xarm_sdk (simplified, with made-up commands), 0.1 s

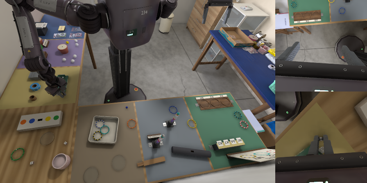R 89 -510 40, 0 0 -100, 56 -83 0, 12. L 283 419 457, 41 -14 -90, -48 -88 -8, 110. Base. Camera 705 -348 794, -46 33 -82, 48 87 8
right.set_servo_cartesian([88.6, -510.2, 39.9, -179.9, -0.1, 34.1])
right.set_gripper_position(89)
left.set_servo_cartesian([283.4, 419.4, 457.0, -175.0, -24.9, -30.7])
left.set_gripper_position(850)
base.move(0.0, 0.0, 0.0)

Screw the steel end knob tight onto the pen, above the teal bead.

right.set_servo_cartesian([120.0, -490.2, 68.3, -179.9, -0.1, 37.7])
right.set_gripper_position(4)
left.set_servo_cartesian([283.2, 419.9, 456.8, -175.0, -25.0, -30.7])
base.move(0.0, 0.1, 0.0)
